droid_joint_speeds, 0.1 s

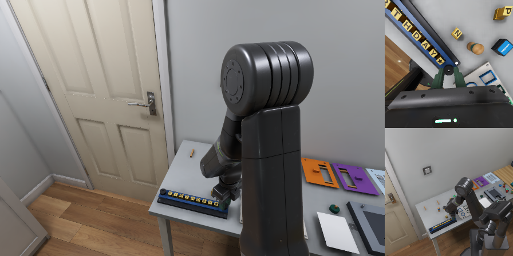R joints -61 35 113 0 32 156, 290 281 851, 0 -1 -100, 100 -8 0, 24. Torso joints 447. Base. Camera -107 64 1506, 58 58 -57, 71 -71 0

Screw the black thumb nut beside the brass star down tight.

[0.02, -0.01, 0.02, 0.03, -0.05, 0.30, 1.00, 0.000, 0.000, 0.000, 0.00]
